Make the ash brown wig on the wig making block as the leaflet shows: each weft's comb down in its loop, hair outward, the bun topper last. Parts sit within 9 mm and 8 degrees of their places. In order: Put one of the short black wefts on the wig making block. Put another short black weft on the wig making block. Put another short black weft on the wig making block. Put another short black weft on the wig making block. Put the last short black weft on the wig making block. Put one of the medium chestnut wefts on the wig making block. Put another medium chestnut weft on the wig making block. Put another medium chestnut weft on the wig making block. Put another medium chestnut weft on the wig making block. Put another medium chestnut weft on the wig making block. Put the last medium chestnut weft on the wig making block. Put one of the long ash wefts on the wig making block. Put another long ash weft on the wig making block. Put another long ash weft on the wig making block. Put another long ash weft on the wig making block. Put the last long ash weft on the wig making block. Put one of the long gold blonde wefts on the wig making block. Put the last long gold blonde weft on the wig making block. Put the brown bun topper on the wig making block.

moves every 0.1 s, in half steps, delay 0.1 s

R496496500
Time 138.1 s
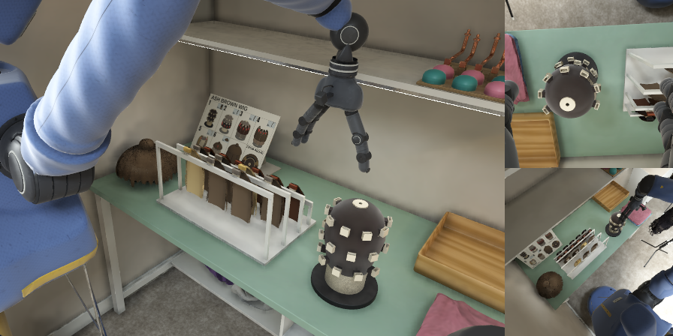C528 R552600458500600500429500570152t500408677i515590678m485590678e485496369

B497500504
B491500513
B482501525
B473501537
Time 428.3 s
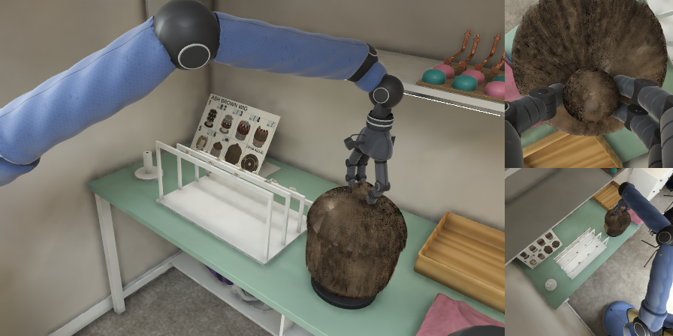C528 R581633469500600500473500596046t500465676i515535678m485533678e472534426

hold
R498506502498500500500
hold
Rt500509498i500492499m500494499
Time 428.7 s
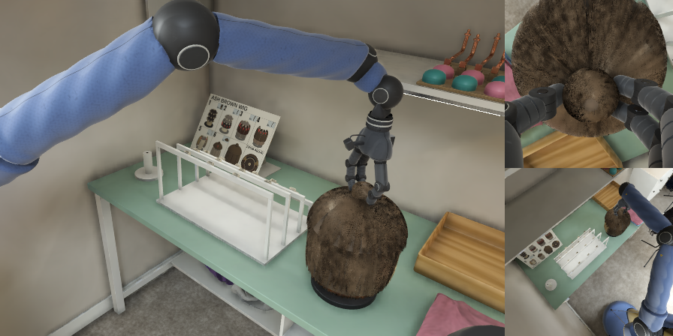C528 R581633469500600500473500596046t500465676i515535678m485533678e473534427

Rt500507499i500494500m500495499
Rt500502500i500498500m500498500
Rt500499500i500501500m500501500
Rt500498500i500502500m500502500
Rt500497500i500504500m500504500
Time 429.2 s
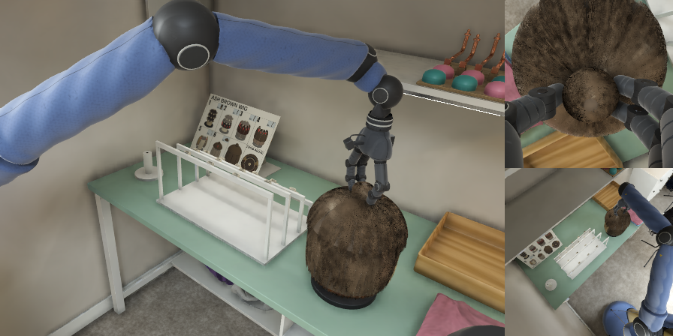C528 R581634470500600500473500596048t500464677i515535678m485533677e473534427

Rt500496500i500505500m500505500
Rt500494500i500506501m500508501
Rt500494500i500507501m500508501
Rt500495500i500506501m500508501
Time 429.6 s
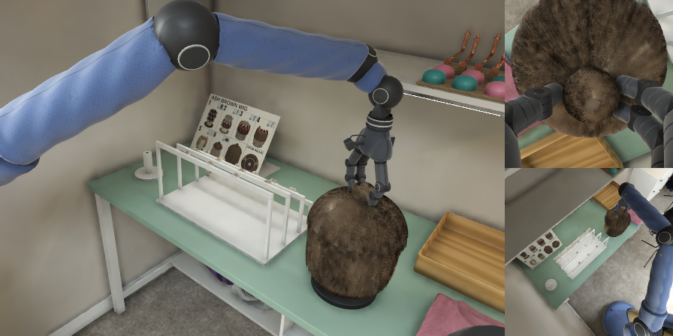C528 R581634469500600500473500596058t500459676i515539677m485539678e473534427

Ri500506501
R496502500m500504501
R496488500t500501500i500500501m500499500
R496472500t500505500i500495500m500495500
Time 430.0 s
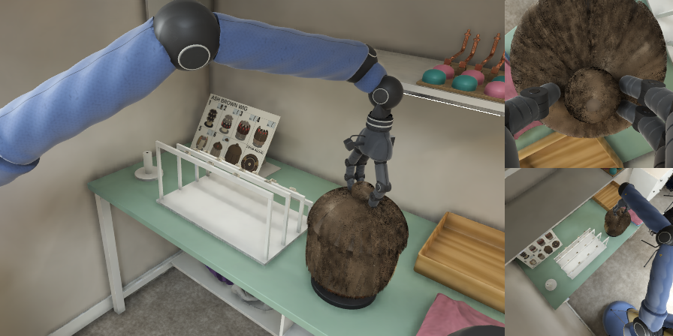C528 R581633469500600500473500596065t500456676i515544678m485544678e472534427

R496454500t500510499i500491499m500491499
R494442499t500511498i500490498m500491498
R496436501t500498500i500501500m500501500
R496440500
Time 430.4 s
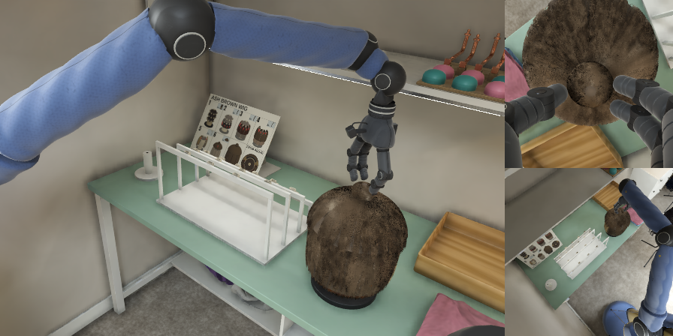C528 R581622469500600500473500596047t500465675i515535677m485535677e469529431

R498454500
R498464500
R498478500
hold
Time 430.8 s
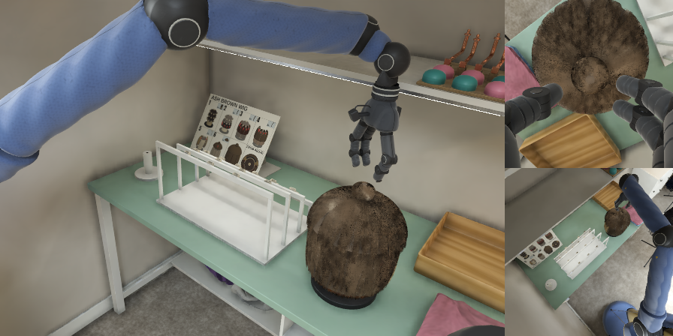C528 R581614470500600500473500596059t500459676i515540678m485540678e467527435

hold
hold
R496498500
hold
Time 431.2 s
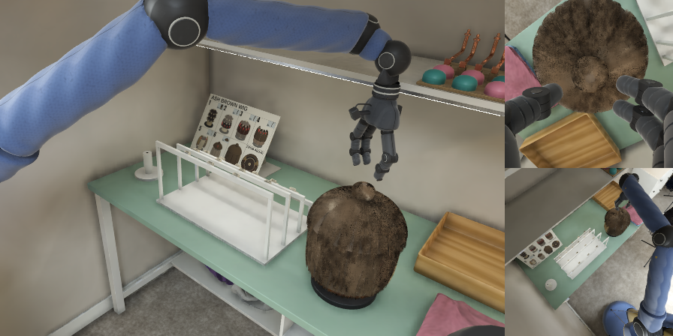C528 R581615470500600500473500596059t500459676i515540678m485540678e467527435

hold
hold
hold
hold
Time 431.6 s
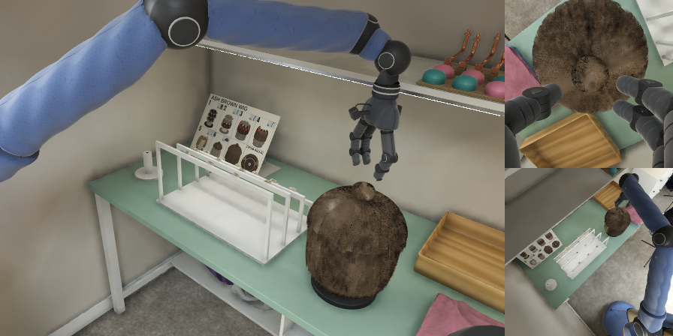C528 R581615470500600500473500596059t500459676i515540678m485540678e467527435

done
